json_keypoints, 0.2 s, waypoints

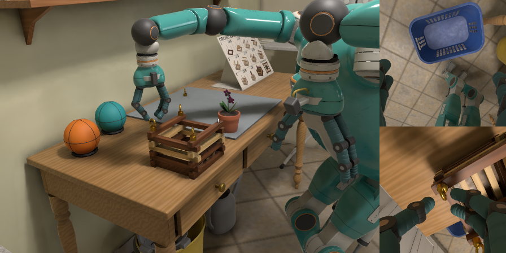R 611 17 171, 1 -2 -100, -91 -41 0, 20, tips 0 -19 145, 12 18 146, -12 17 146. L 310 424 219, 0 0 -100, 56 -83 1, 126, tips 0 75 145, 12 -74 147, -12 -74 147. Base. Camera 551 946 514, -5 -92 -39, -100 7 -5
{"right": {"points": [609.7, 18.8, 291.4, 628.6, 25.1, 171.4, 592.5, 8.8, 171.4], "thumb": [0.0, -19.1, 145.4], "index": [11.5, 17.7, 146.1], "middle": [-11.5, 17.5, 146.2]}, "left": {"points": [309.7, 424.2, 338.9, 350.9, 363.1, 219.2, 269.0, 484.1, 218.5], "thumb": [0.0, 75.1, 145.4], "index": [11.5, -74.0, 146.6], "middle": [-11.5, -74.0, 146.6]}, "base": [0.0, 0.0, 0.000]}

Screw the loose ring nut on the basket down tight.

{"right": {"points": [612.9, 20.7, 268.8, 628.2, 18.1, 148.9, 599.5, 19.1, 148.7], "thumb": [0.0, -12.2, 145.4], "index": [11.5, 12.7, 146.1], "middle": [-11.5, 12.5, 146.2]}, "left": {"points": [309.4, 423.2, 339.3, 349.8, 361.8, 219.5, 269.8, 484.1, 219.1]}, "base": [-0.3, 0.4, 0.000]}
